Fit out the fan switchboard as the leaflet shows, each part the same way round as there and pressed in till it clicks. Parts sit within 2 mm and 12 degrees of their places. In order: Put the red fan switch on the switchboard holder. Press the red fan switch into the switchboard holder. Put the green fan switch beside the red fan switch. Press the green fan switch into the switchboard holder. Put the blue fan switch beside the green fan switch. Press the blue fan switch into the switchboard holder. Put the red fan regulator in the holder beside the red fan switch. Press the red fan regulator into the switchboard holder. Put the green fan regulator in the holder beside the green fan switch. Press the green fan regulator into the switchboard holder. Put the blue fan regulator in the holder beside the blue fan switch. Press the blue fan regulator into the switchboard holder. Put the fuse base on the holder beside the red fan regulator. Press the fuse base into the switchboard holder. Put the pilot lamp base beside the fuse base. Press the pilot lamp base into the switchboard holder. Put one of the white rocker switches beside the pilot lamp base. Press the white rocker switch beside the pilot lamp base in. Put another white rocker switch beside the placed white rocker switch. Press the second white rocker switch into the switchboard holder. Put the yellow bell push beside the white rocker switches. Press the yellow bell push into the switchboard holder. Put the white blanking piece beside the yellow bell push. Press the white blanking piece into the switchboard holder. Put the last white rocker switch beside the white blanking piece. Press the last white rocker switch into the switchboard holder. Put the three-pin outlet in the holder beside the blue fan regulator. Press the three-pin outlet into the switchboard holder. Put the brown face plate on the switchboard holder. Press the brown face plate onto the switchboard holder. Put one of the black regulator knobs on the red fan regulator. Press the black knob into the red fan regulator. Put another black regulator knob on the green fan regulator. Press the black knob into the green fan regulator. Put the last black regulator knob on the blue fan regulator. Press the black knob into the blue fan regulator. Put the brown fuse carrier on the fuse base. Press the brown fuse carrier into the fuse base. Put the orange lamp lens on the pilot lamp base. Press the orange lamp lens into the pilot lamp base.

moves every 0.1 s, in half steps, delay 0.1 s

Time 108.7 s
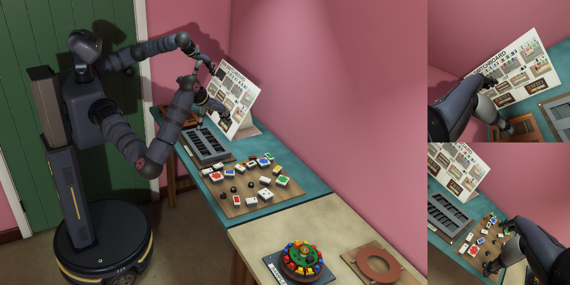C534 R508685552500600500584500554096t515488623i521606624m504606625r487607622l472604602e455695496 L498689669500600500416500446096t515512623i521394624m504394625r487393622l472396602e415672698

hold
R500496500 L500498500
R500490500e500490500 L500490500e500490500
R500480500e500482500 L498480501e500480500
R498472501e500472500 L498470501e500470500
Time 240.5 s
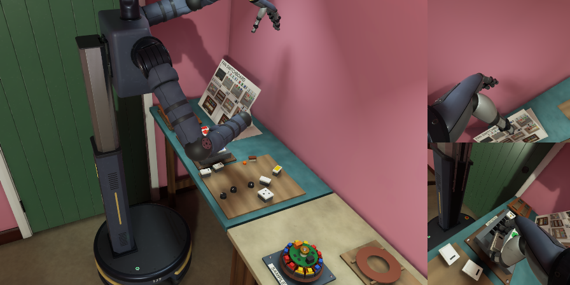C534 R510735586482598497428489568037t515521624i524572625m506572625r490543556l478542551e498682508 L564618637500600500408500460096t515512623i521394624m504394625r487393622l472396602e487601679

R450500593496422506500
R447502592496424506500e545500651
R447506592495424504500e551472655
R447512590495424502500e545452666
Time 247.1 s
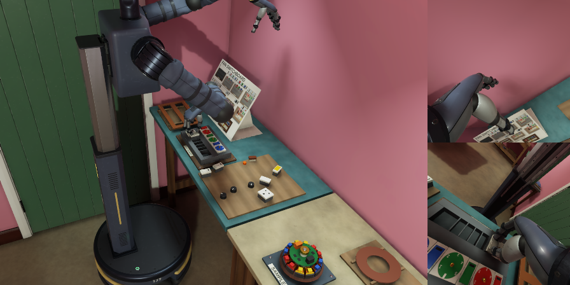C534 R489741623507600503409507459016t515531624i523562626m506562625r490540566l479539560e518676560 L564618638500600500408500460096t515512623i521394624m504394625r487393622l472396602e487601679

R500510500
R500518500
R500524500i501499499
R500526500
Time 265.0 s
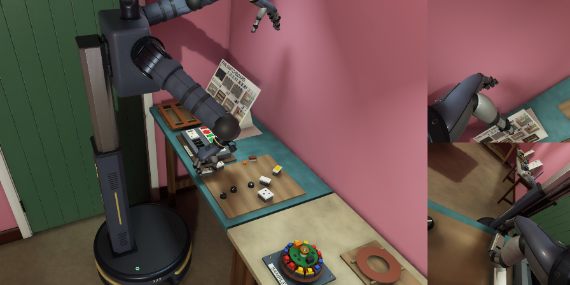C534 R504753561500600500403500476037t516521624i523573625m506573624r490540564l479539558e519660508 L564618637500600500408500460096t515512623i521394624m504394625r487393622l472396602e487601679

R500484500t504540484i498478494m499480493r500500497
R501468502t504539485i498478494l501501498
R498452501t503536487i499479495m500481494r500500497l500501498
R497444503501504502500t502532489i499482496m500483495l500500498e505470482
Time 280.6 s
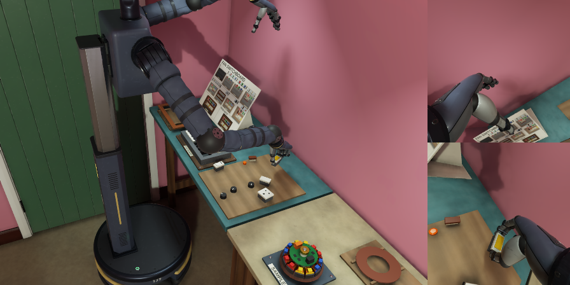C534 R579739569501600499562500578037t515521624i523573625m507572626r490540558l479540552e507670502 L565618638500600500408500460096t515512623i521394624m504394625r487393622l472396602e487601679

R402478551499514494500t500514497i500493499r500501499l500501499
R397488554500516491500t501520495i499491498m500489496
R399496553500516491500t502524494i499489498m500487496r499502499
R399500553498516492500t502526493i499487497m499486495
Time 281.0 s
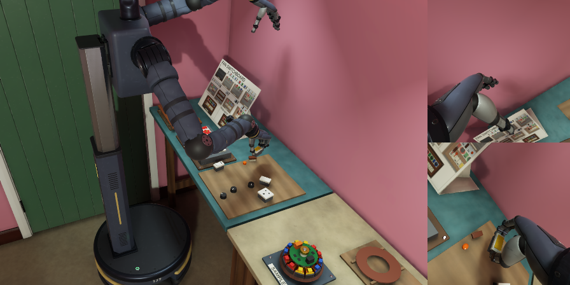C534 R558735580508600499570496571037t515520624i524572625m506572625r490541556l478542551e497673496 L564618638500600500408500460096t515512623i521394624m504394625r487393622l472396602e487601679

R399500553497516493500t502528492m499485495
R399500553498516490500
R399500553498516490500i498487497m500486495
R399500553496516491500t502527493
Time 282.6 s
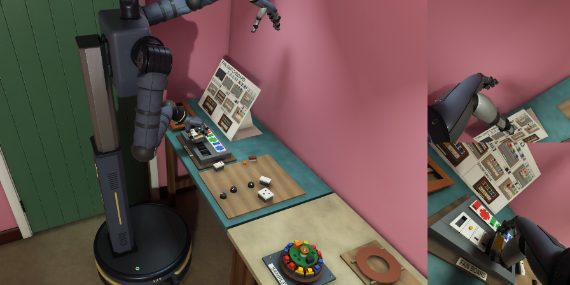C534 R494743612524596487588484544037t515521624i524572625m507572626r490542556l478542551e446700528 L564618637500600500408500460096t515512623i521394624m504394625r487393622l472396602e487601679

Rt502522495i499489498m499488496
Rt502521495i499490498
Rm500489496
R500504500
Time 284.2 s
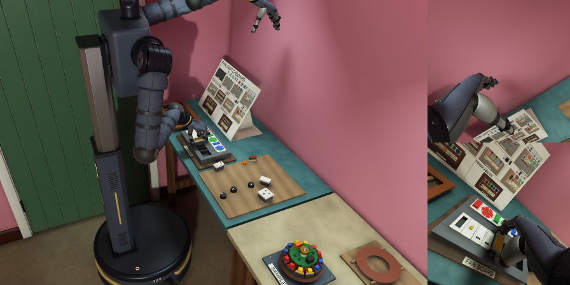C534 R494747612504600500591496541036t515521624i524572625m506572625r490542556l478542551e448700524 L564618637500600500408500460096t515512623i521394624m504394625r487393622l472396602e487601679

Rt503525493
hold
R500502500
hold
Rt501513498i499494499m499493498
R500500500t500501500i500500501m500499500
Rt500499500i500502500m500501500
Rt500498500i500503500m500503500
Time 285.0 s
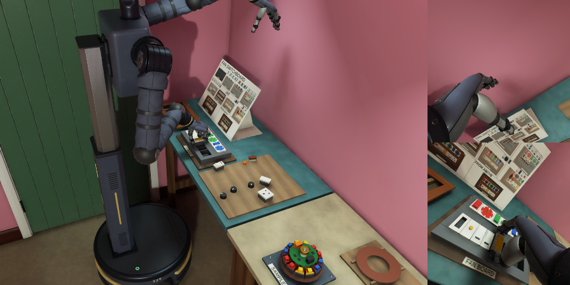C534 R494747612502600501591497541039t515519624i524573626m506573626r490542556l478542551e448699523 L564618638500600500408500460096t515512623i521394624m504394625r487393622l472396602e487601679

R500500500t500497500i500503500m500504500
Rt500495500i500505500m500506500r500499502l500499501
R500492500r501497503l500499503
R500484500t500498500m500502500r500498506l500499503
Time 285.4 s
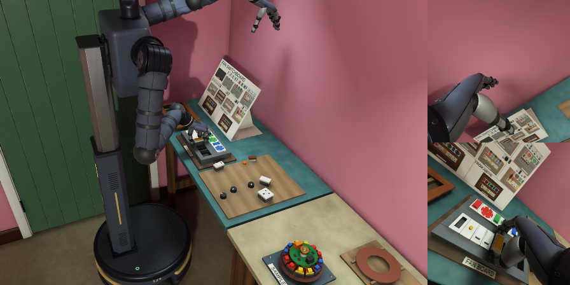C534 R494747612502600501591497541048t515515624i524578625m507578625r490542557l478541552e448699523 L564618638500600500408500460096t515512623i521394624m504394625r487393622l472396602e487601679

R500476500498500501500r500499504l501499506e509502500
R500468500497500503500r500500503l501499505
R500474500r500500502
R500488500499500503500r500500502
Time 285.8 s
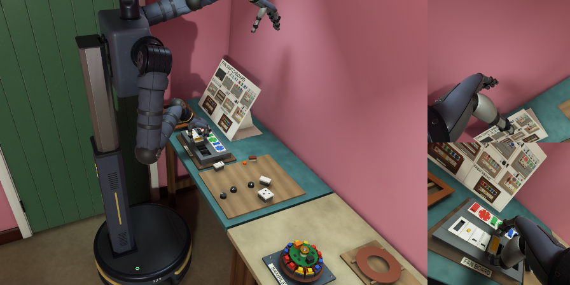C534 R494741612501600500591499541050t515514624i524579625m507579625r490540562l479540558e449700523 L564618638500600500408500460096t515512623i521394624m504394625r487393622l472396602e487601679

Rr500500502l500500501
Rr500500502
Rr500500502
Rt500509500i500492500m500491500
Rt500512500i500488500m500488500
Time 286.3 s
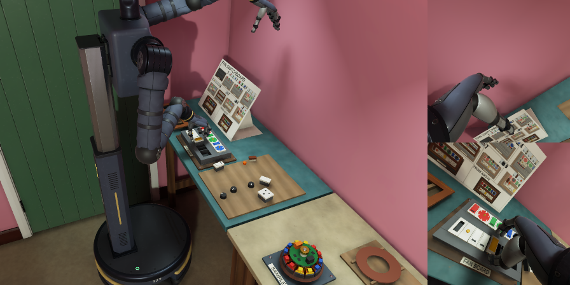C534 R494740612500600500591500541050t515514624i524579625m507579625r490540565l478540559e450700524 L564618638500600500408500460096t515512623i521394624m504394625r487393622l472396602e487601679

Rt500512500i500488500m500487500
Rt500510500i500492500m500494500
Rt500503500i500495500m500494500
Rt500503500i500496500
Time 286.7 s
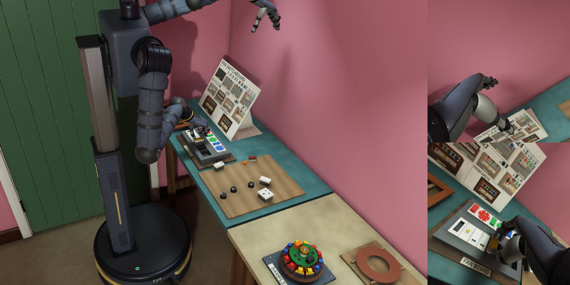C534 R494740612500600500591500541023t515528624i524565625m507566626r490540566l478540559e450700524 L564618638500600500408500460096t515512623i521394624m504394625r487393622l472396602e487601679

Rt501503499i500497499m500497499
Rt502516496i499492498m499493497r500501498l500500499
Rt500503499i500498499m500498499r500501500l500499500
Rt501510497i499495499m500495498r500500499l501500499
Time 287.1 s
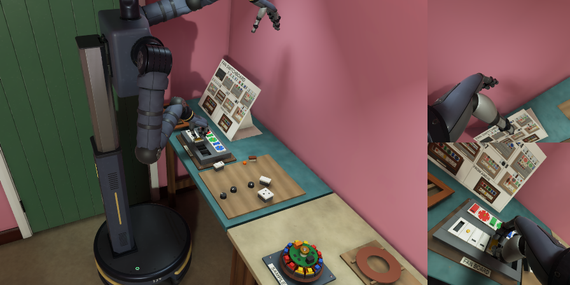C534 R494740612500600500591500541007t516537622i523559624m506559624r490540565l478540559e450700524 L564618638500600500408500460096t515512623i521394624m504394625r487393622l472396602e487601679

Rt499493502i501504501m500504501r500500502l501500501
R500502500
Rm500504502r500500501
hold
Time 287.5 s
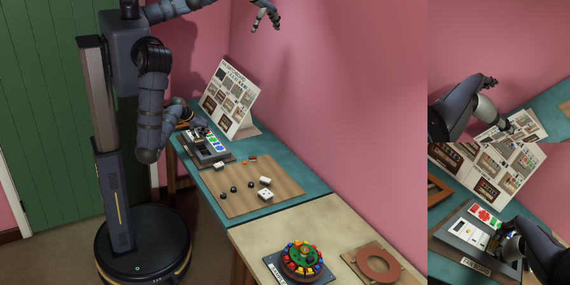C534 R494741612500600500591500541014t515533624i524561625m506562624r490540566l479539559e450700524 L564618638500600500408500460096t515512623i521394624m504394625r487393622l472396602e487601679

R500502500
R500506500
R500512500
R497520499
R497524499
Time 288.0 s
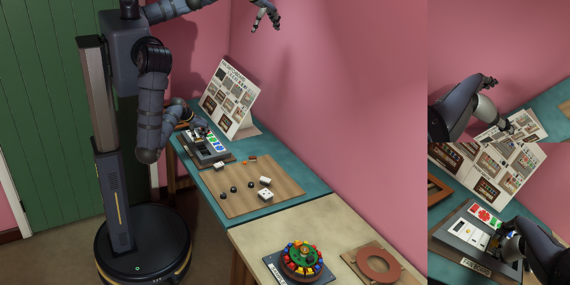C534 R494741612500600500591500541016t515531624i524562625m506562625r490540566l479539559e450700524 L564618638500600500408500460096t515512623i521394624m504394625r487393622l472396602e487601679

R499524498
R499528498i499500501
R497532499i499501501m500501501
R497528499
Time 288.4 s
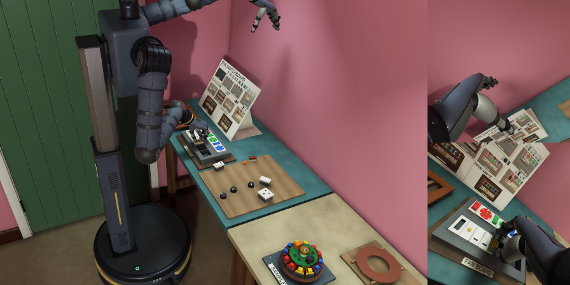C534 R494744612501600501591499541016t515530624i524561625m506561625r490540566l479539559e449700524 L564618637500600500408500460096t515512623i521394624m504394625r487393622l472396602e487601679

Rt501503500
Ri501504501m500503501
R498528495t502504500i501504502m501504502
Rt502504500i501505502
R498518495t502495500i501515502m501514502
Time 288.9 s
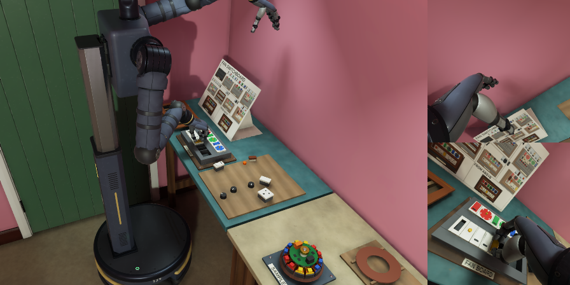C534 R494745612501600502591498541016t514529625i523560625m506561624r490540566l479539559e449700524 L564618637500600500408500460096t515512623i521394624m504394625r487393622l472396602e487601679

R498502496t503484500i501525501m500525501
R499484498t502478499i501529500m500529500
R503466501t500486499i500518499m500518499
R518460485500506500500t499495499i500501499m500500499
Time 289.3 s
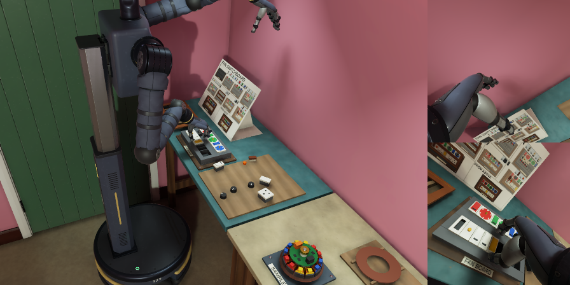C534 R494742612500600500591500541058t516514624i524586626m507587625r490540566l479539559e449700524 L564618638500600500408500460096t515512623i521394624m504394625r487393622l472396602e487601679

R547464459500518500500t499501500i500494500m500493500e518496485
R571472435500526500500i500494500
R588482423500532500500
R595492419500534500500m500499500
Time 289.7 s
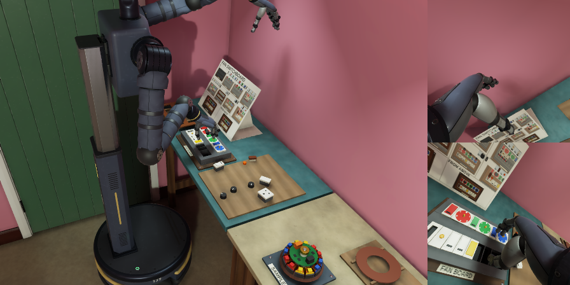C534 R505735602500600500596500528055t515512624i524582625m507582625r490540566l479539559e452699521 L564618638500600500408500460096t515512623i521394624m504394625r487393622l472396602e487601679

R595496419500534500500
R594498417498534501500e531494481
R592500418498534501500e535494484
R595500419499534498500e534496489
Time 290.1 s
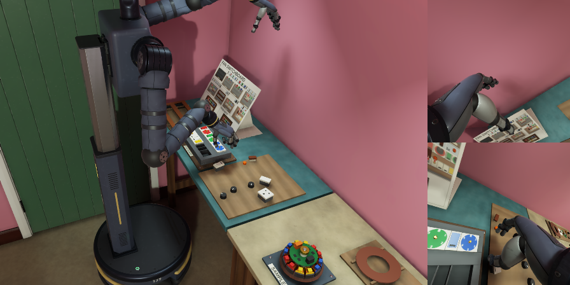C534 R526734584499600500600501502054t515513624i524581625m507582625r490540566l479539559e457698516 L564618638500600500408500460096t515512623i521394624m504394625r487393622l472396602e487601679

R595500419499534498500
R596502417499534498500
R594506417500534500500
R591516421500534500500
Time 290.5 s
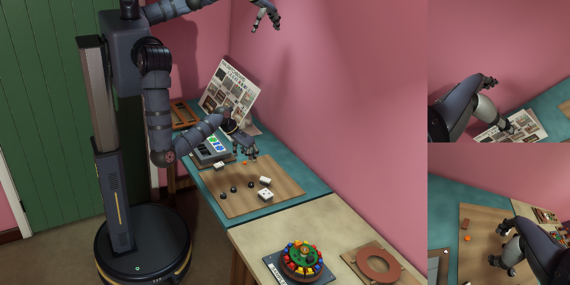C534 R547735566500600500597500476054t515513624i524581625m507582625r490540566l479539559e465697515 L564618638500600500408500460096t515512623i521394624m504394625r487393622l472396602e487601679

R590530422499534498500e545498512
R576536435497530499500e541496512
R555534453497522499500
R531524472499514498500
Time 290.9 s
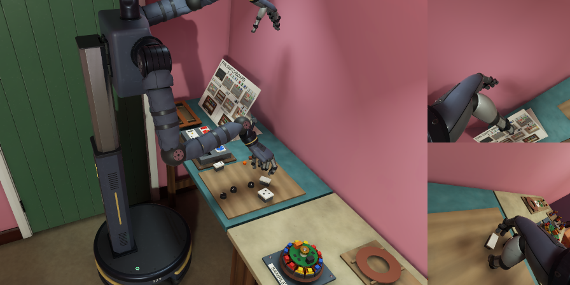C534 R565741551499600500589501454054t515513624i524581625m507582625r490540566l479539559e474697517 L564618637500600500408500460096t515512623i521394624m504394625r487393622l472396602e487601679

R510510489
hold
hold
hold
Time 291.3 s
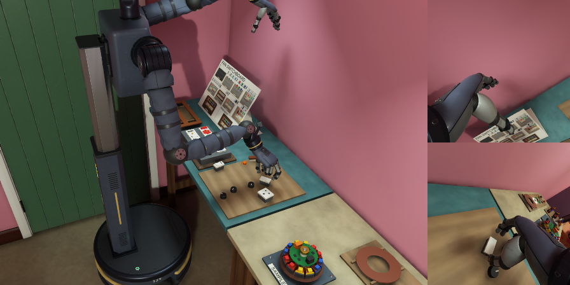C534 R568743548500600500587500451054t515513624i524581625m507582625r490540566l479539559e476696519 L564618638500600500408500460096t515512623i521394624m504394625r487393622l472396602e487601679

R498526501
R498550501
R498546501
R499528503
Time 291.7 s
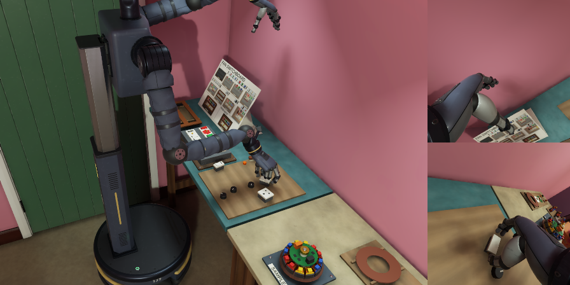C534 R568750548500600500587500451054t515513624i524581625m507582625r490540566l479539559e475697520 L564618638500600500408500460096t515512623i521394624m504394625r487393622l472396602e487601679

R499514503
hold
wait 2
Rt500508500i500492500m500492500
Rt500504500i500498500m500498500
